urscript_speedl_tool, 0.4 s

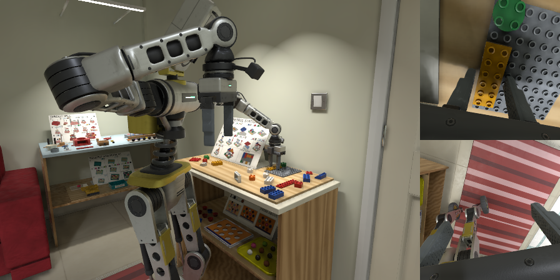R 20 90 543, 0 100 0, -38 0 -92, 110. L 354 405 1347, 0 100 0, 58 0 -81, 41. Base. Camera 442, 0 18 98, 100 2 0

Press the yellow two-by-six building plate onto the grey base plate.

speedl(in_tool([0.000, 0.000, 0.000, 0.00, 0.00, 0.00]), a=5) # right
rq_move(0) # right
speedl(in_tool([0.000, -0.001, -0.030, 0.00, 0.00, 0.00]), a=5) # left
rq_move(161) # left
set_base([0.000, 0.000, 0.000])
